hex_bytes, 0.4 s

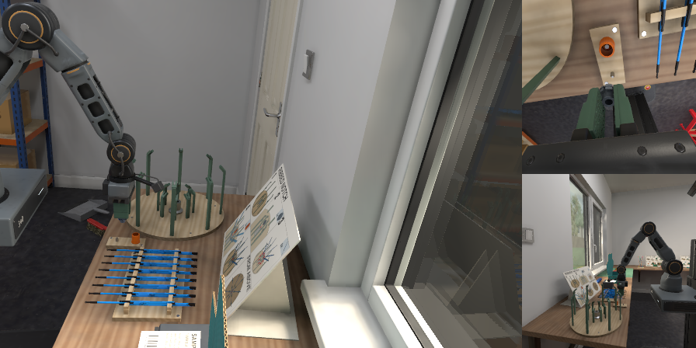R -320 569 974, 0 100 0, 12 0 -99, 15. Base. Camera 664, 5 38 92, 99 -13 0

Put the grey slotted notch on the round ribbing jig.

A3E6A848780E8098BFFF3800800800
